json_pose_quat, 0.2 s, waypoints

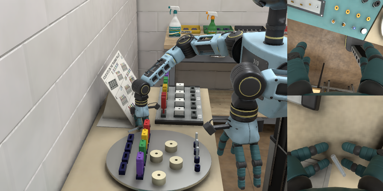R 467 -369 -10, 0 0 -100, -6 100 0, 22, tips 19 -19 109, 19 19 109, -19 19 109, -19 -19 109. L 359 442 338, 0 0 -100, 0 -100 0, 112, tips 19 66 131, 19 -66 131, -19 -66 131, -19 66 131. Base. Camera 688 1088 843, -14 -90 -42, -99 16 -2
{"right": {"position": [0.467, -0.369, -0.010], "rotation": [0.001, 0.033, -0.999, 0.001], "gripper": 0.022, "thumb": [0.019, -0.019, 0.109], "index": [0.019, 0.019, 0.109], "middle": [-0.019, 0.019, 0.109], "ring": [-0.019, -0.019, 0.109]}, "left": {"position": [0.359, 0.442, 0.338], "rotation": [0.001, 1.000, 0.000, -0.001], "gripper": 0.112, "thumb": [0.019, 0.066, 0.131], "index": [0.019, -0.066, 0.131], "middle": [-0.019, -0.066, 0.131], "ring": [-0.019, 0.066, 0.131]}, "base": [0.000, 0.000, 0.000]}

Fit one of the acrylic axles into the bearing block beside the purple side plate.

{"right": {"position": [0.468, -0.369, -0.015], "rotation": [0.003, 0.031, -1.000, -0.001]}, "left": {"position": [0.358, 0.442, 0.338], "rotation": [0.000, 1.000, 0.000, 0.000]}}
